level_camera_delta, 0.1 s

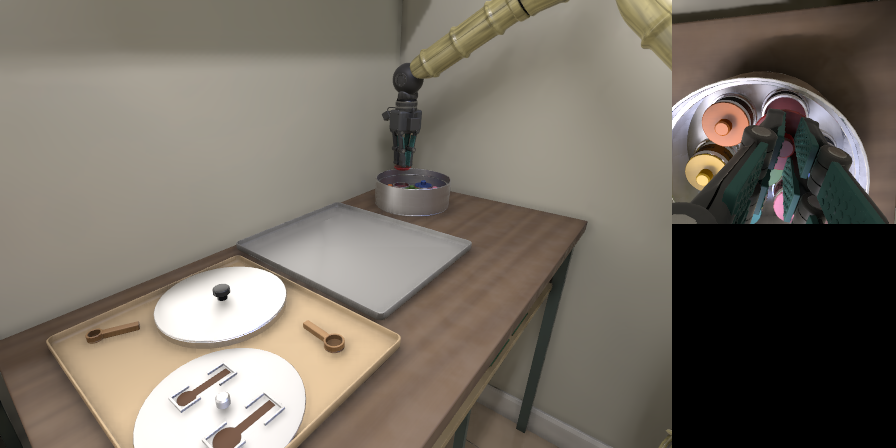R 201 287 1156, -1 100 -1, 90 1 43, 11. Base. Camera 408, -1 40 92, 100 1 0

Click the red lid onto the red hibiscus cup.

R500518500500500500489 B500500500
